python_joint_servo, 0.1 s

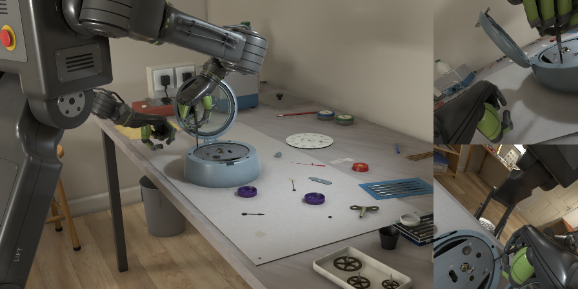R joints 66 20 -82 70 107 -99 -114, 407 -79 119, -6 2 -100, -96 27 7, 0, tips 17 35 106, 19 53 108, 6 45 62, -10 43 56, -22 42 51. L joints 44 43 -92 103 -17 -37 98, 450 79 26, 22 -29 -93, -91 29 -31, 3, tips 17 -34 107, 18 -60 107, 6 -43 74, -10 -40 66, -21 -39 59. Torso joints 471. Base. Camera -620 -997 554, 73 60 -33, 62 -78 -4
right.servo_j([1.161, 0.343, -1.439, 1.216, 1.861, -1.725, -1.994])
right.gripper.move(0.000)
right.move_thumb(0.017, 0.035, 0.106)
right.move_index(0.019, 0.053, 0.108)
right.move_middle(0.006, 0.045, 0.062)
right.move_ring(-0.010, 0.043, 0.056)
right.move_little(-0.022, 0.042, 0.051)
left.servo_j([0.767, 0.755, -1.612, 1.799, -0.294, -0.644, 1.702])
left.gripper.move(0.003)
left.move_thumb(0.017, -0.034, 0.107)
left.move_index(0.018, -0.060, 0.107)
left.move_middle(0.006, -0.043, 0.074)
left.move_ring(-0.010, -0.040, 0.066)
left.move_little(-0.021, -0.039, 0.059)
torso.move(0.471)
base.move(0.000, 0.000, 0.000)

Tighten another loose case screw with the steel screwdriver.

right.servo_j([1.118, 0.420, -1.388, 1.287, 1.875, -1.602, -1.808])
right.move_thumb(0.018, 0.047, 0.100)
right.move_index(0.021, 0.041, 0.100)
right.move_little(-0.021, 0.042, 0.050)
left.servo_j([0.768, 0.754, -1.612, 1.799, -0.293, -0.644, 1.702])
left.move_middle(0.006, -0.043, 0.073)
